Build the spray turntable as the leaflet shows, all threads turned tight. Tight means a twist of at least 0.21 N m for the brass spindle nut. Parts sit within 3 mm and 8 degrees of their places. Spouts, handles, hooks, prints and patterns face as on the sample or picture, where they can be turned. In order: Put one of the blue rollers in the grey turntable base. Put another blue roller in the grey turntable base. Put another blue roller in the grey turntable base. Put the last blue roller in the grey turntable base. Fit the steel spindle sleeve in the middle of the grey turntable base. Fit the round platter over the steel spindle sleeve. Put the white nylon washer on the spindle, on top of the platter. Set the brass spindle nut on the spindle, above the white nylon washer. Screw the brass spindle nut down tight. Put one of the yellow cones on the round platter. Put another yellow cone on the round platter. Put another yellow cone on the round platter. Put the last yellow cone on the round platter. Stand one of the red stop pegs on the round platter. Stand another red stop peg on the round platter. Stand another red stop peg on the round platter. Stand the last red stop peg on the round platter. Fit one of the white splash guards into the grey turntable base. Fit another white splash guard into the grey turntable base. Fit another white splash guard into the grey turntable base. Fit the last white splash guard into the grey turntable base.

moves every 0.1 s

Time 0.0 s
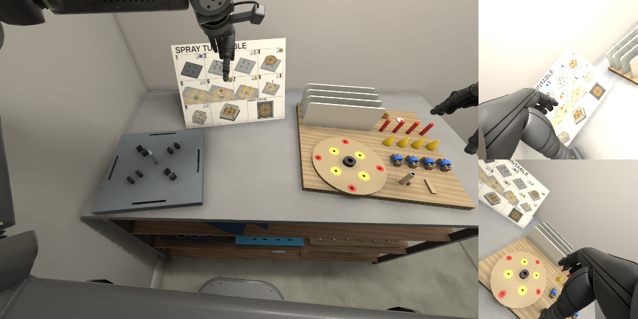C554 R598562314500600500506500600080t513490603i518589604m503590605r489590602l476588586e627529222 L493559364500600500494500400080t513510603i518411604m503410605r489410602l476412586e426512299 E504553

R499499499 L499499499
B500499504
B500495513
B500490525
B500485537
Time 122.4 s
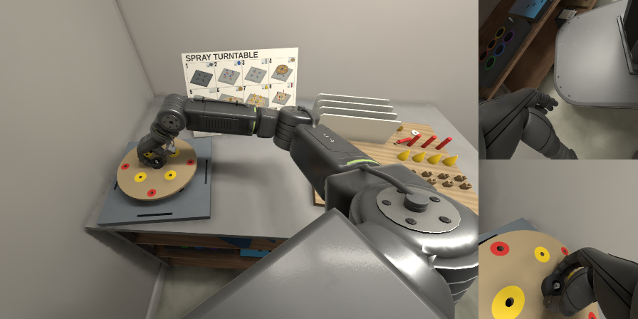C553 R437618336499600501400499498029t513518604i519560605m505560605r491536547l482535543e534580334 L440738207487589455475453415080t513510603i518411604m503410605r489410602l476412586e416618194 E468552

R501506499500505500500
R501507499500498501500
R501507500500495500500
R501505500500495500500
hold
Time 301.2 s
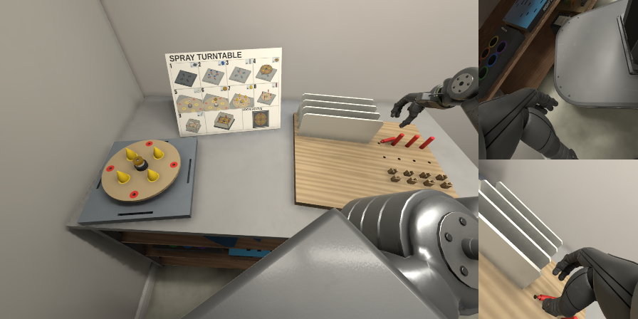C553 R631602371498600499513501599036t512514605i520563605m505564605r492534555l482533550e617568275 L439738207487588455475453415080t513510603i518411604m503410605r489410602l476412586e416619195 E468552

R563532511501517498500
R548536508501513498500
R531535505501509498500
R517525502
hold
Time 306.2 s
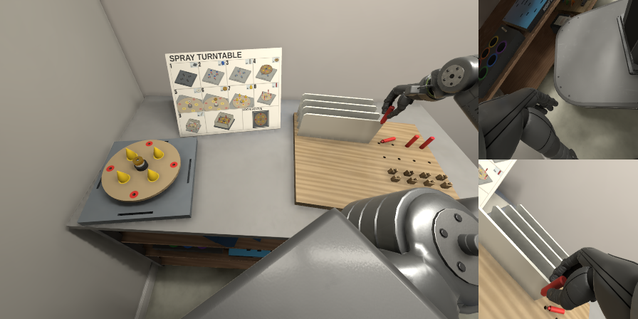C553 R611592367501600501502499600008t513529604i520549605m505549605r491535548l482535544e618566272 L439738207487588455475453415080t513510603i518411604m503410605r489410602l476412586e416619195 E468552

R429483488499485501500e502485500
R428486489500485501500e501483505
R427488489500485501500e500486510
R426490490500484501500
R426492491500484501500
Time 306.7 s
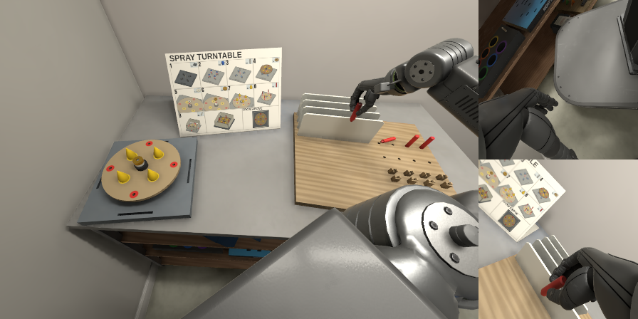C553 R582587363501600501481499598008t513529604i520549605m505549605r491535548l482535544e619560274 L439738207487589455475453415080t513510603i518411604m503410605r489410602l476412586e416619195 E468552

R426493491499484501500
R426494492499485501500
R425495492500485501500e491495537
R426496493500485501500
R426496494500484501500
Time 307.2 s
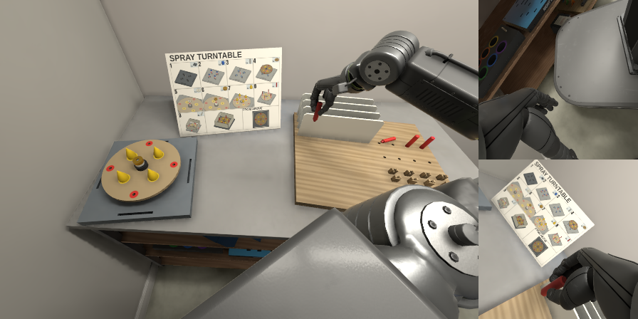C553 R552585360501600501461500592008t513529604i520549605m505549605r491535548l482535544e616557286 L439738207487588455475453415080t513510603i518411604m503410605r489410602l476412586e416619195 E468552

R426497494500484501500
R426498495500485501500
R427499495500485501500
R427499496500485501500
R427499497500485501500
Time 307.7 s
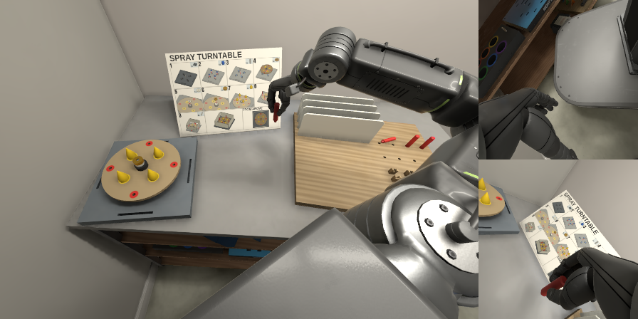C553 R523585358500600500442500581008t513529604i520549605m505549605r491535548l482535544e606552307 L439738207487588455475453415080t513510603i518411604m503410605r489410602l476412586e416619195 E468552

R427500498500485501500
R427500498500485501500e452491548
R427501499500485501500e450489544
R427501499501485501500
R428502500501485501500
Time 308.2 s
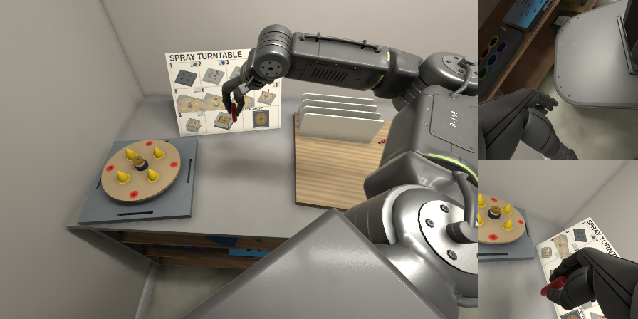C553 R493585357500600500426500568008t513529604i520549605m505549605r491535548l482535544e587548326 L440738207487588455475453415080t513510603i518411604m503410605r489410602l476412586e416618195 E468552

R428503501501485501500
R428504502501485501500
R428505502501485501500
R428506503501485501500
R428508504501485501500e434501515
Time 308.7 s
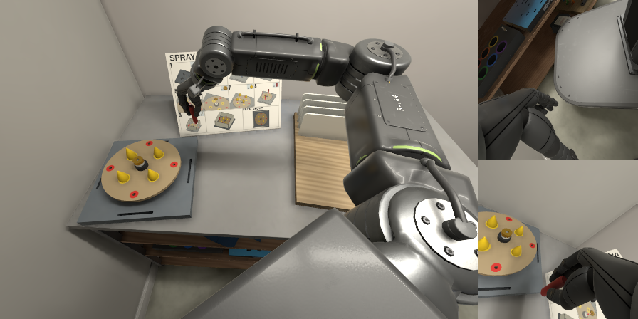C553 R467587358500600500415500552008t513529604i520549605m505549605r491535548l482535544e562547337 L440738207487588455475453415080t513510603i518411604m503410605r489410602l476412586e416618195 E468552

R428510505500485501500e433501510
R429512506501486501500e430505506
R430515507501486501500 Le500500500
R432519507501486501500
R436527507501487501500
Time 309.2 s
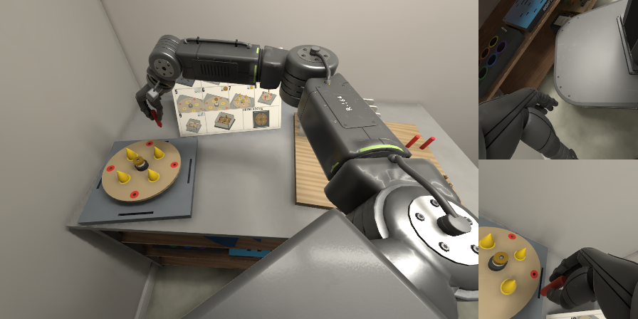C553 R435594360500600500405500531008t513529604i520549605m505549605r491535548l482535544e533550339 L440738207487589455475453415080t513510603i518411604m503410605r489410602l476412586e416619195 E468552

R442533507501488501500
R457536506501491501500
R473534504t500505498
R488525502501497501500
hold
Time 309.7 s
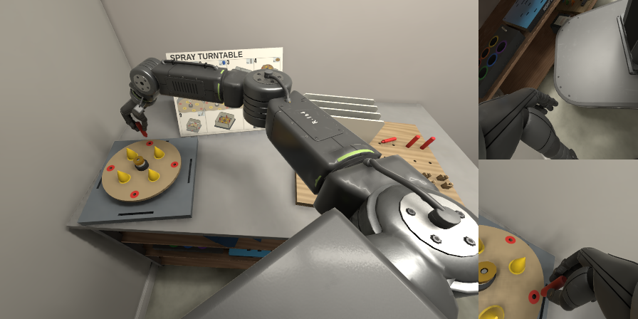C553 R421606361500600500402500521008t513528604i520549605m505549605r491535548l482535544e514559333 L440738207487589455475453415080t513510603i518411604m503410605r489410602l476412586e417618194 E468552

hold
hold
hold
R501499500
R502503500500500503500
R503511500499500508500e512509503
